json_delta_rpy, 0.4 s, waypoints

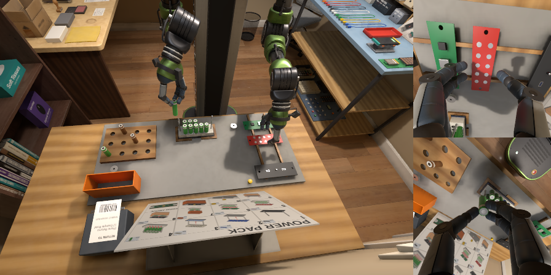R 420 -242 201, 14 -2 -99, -67 73 -11, 10, tips 0 -14 145, 12 14 146, -12 13 147. L 506 123 63, -2 -1 -100, 100 0 -2, 52, tips 0 35 146, 12 -34 147, -12 -34 147. Base. Camera 900 -199 688, -54 9 -84, 12 99 3

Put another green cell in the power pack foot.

{"right": {"position": {"x": -16.1, "y": 93.4, "z": -24.4}, "rotation": {"roll": 0.3, "pitch": -2.9, "yaw": 2.3}, "grip": 0.00, "thumb": {"thumb_x": 0.0, "thumb_y": 4.2, "thumb_z": -2.1}, "index": {"index_x": 0.0, "index_y": -3.1, "index_z": -0.8}, "middle": {"middle_x": 0.0, "middle_y": -3.5, "middle_z": -1.5}}, "left": {"position": {"x": 0.1, "y": -0.2, "z": 0.0}, "thumb": {"thumb_x": 0.0, "thumb_y": 0.6, "thumb_z": 0.0}, "index": {"index_x": 0.0, "index_y": -0.5, "index_z": 0.0}, "middle": {"middle_x": 0.0, "middle_y": -0.5, "middle_z": 0.0}}, "base": {"forward": 0.2, "left": -0.2, "turn_left": 0.0}}
